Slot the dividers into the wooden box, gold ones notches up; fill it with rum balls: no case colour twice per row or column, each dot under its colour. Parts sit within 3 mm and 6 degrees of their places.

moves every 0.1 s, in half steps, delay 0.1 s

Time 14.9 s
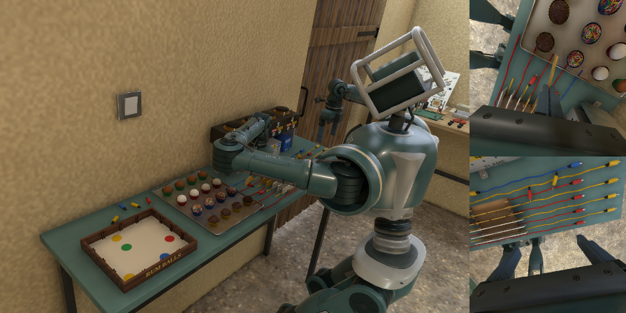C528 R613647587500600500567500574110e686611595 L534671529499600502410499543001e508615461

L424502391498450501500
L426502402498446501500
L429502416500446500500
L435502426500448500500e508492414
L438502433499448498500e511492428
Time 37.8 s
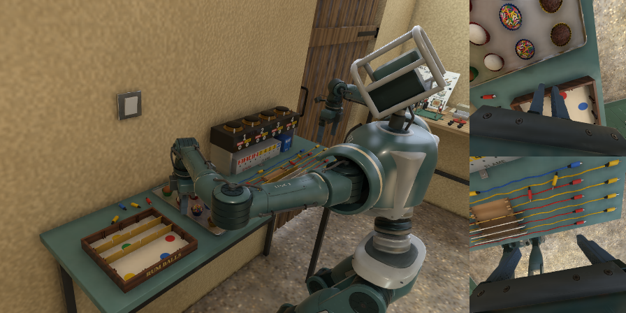C528 R613647587500600500567500574110e686610595 L480674474499600499521500402014e511617405

L556500556500552500500
L557500558500550500500
L558502557500550500500
L558500557500550500500
L557500558499550498500
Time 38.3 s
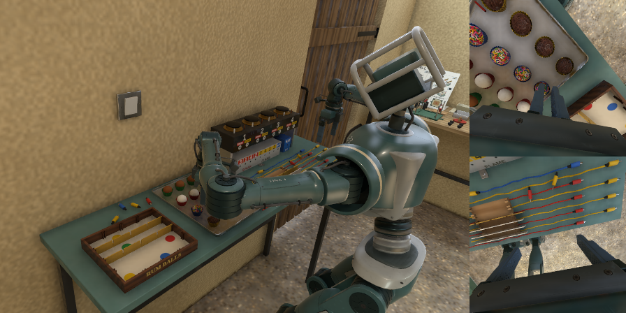C528 R613647587500600500567500574110e686611595 L495674489499600500474499403014e508617414

L556500556499550498500
L558500555502550499500
L558500557502550499500
L557500558500550500500e493498563
L557500558500550500500e495492562
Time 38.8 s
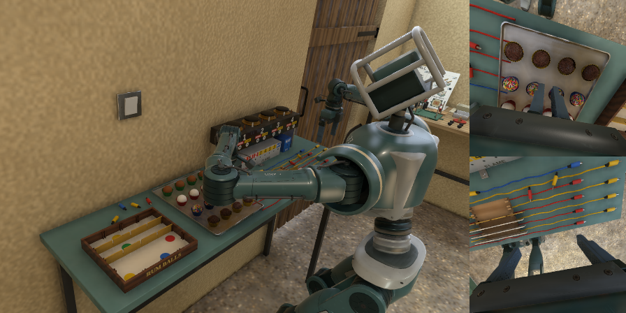C528 R613647587500600500567500574110e686611595 L511674504500600500433500426014e505618428

L558500557500550500500
L558500555500550500500
L556500556500550500500
L557500558500550500500
L558500557500550500500
